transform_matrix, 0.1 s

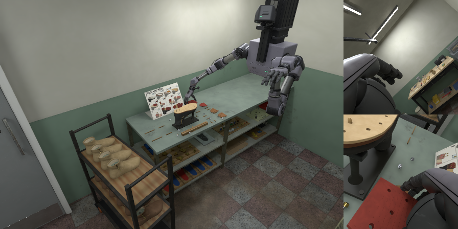R 255 -629 117, -16 23 -96, 98 -6 -17, 96, tips 14 -14 122, 26 108 123, 5 108 124, -16 107 121, -39 99 105. L 513 339 733, 63 21 -75, -77 -1 -64, 96, tips 15 12 123, 26 -105 124, 5 -106 125, -16 -106 122, -40 -102 103. Base. Camera 1507 904 1232, -46 -71 -54, -83 56 -3
right matrix: 0.102 0.983 -0.155 0.255 0.971 -0.064 0.230 -0.629 0.216 -0.174 -0.961 0.117; gripper: 0.096; thumb: 0.014 -0.014 0.122; index: 0.026 0.108 0.123; middle: 0.005 0.108 0.124; ring: -0.016 0.107 0.121; little: -0.039 0.099 0.105
left matrix: 0.140 -0.767 0.626 0.513 -0.979 -0.012 0.205 0.339 -0.150 -0.641 -0.752 0.733; gripper: 0.096; thumb: 0.015 0.012 0.123; index: 0.026 -0.105 0.124; middle: 0.005 -0.106 0.125; ring: -0.016 -0.106 0.122; little: -0.040 -0.102 0.103
base: 0.000 0.000 0.000

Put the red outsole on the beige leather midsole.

right matrix: 0.172 0.955 -0.243 0.287 0.943 -0.088 0.322 -0.627 0.286 -0.285 -0.915 0.153; gripper: 0.092; thumb: 0.015 0.012 0.127; index: 0.025 0.094 0.127; middle: 0.005 0.100 0.125; ring: -0.016 0.102 0.122; little: -0.040 0.099 0.105
left matrix: 0.140 -0.767 0.626 0.514 -0.979 -0.012 0.204 0.339 -0.150 -0.641 -0.752 0.733
